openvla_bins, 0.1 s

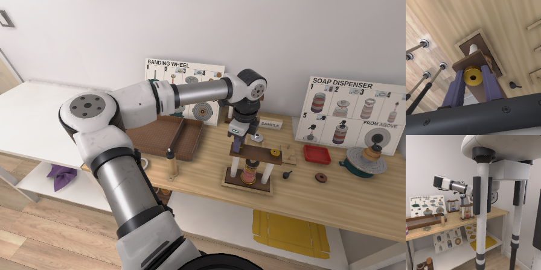R 121 34 637, 0 73 68, 53 -58 62, 27. Base. Head 13 44. Camera 661, 0 -72 -69

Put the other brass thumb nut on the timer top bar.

129 128 128 128 159 158 53 128 128 128 128 128
